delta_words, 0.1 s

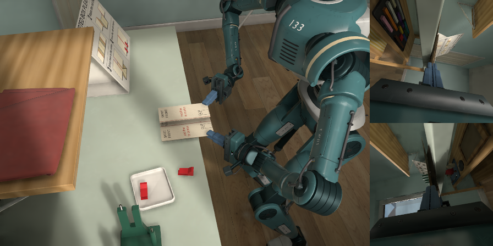R 42 849 991, -57 3 -82, 0 100 3, 0. L 53 863 841, -75 4 66, 0 -100 5, 0. Base. Camera 869, -3 69 72, 100 4 0

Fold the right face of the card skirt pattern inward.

R down 11 near 1 tipaway 0 close 1 L right 1 down 1 cw 1 close 1 B500500500
